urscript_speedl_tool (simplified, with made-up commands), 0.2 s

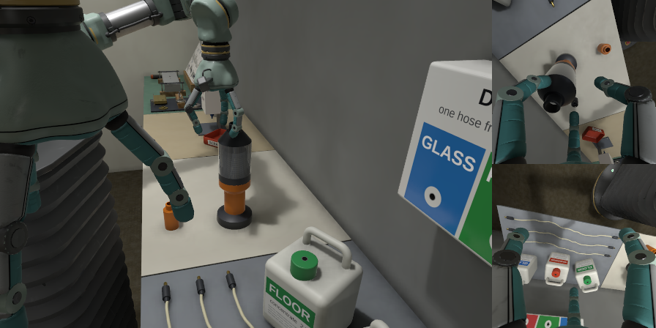R -127 166 212, 0 100 0, 7 0 100, 142, tips 0 -82 147, 71 41 147, -71 41 147. L -60 261 724, 1 100 0, -95 0 -31, 76, tips 0 44 147, 41 -24 147, -41 -23 147. Base. Camera 526, 1 44 90, 100 -2 0

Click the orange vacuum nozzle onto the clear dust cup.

right: speedl(in_tool([0.000, 0.000, 0.000, 0.00, 0.00, 0.00]), a=5)
right: rq_move(0)
right: set_thumb([0.000, 0.000, 0.000])
right: set_index([0.000, 0.000, 0.000])
right: set_middle([0.000, 0.000, 0.000])
left: speedl(in_tool([-0.023, 0.175, 0.112, 0.00, 0.00, 0.00]), a=5)
left: rq_move(155)
left: set_thumb([0.000, -0.036, 0.000])
left: set_index([-0.033, 0.017, 0.000])
left: set_middle([0.035, 0.019, -0.001])
set_base([0.000, 0.000, 0.00])
